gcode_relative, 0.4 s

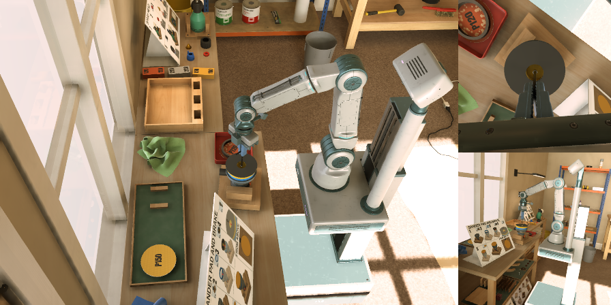R 423 3 247, -1 0 -100, -61 79 0, 4. Base. Camera 578 1077 1530, -6 -64 -77, -100 7 2

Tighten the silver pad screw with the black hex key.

G91 G1 X-0.3 Y0.6 Z-0.1 A0.2 B-0.2 C-17.8 S0.0
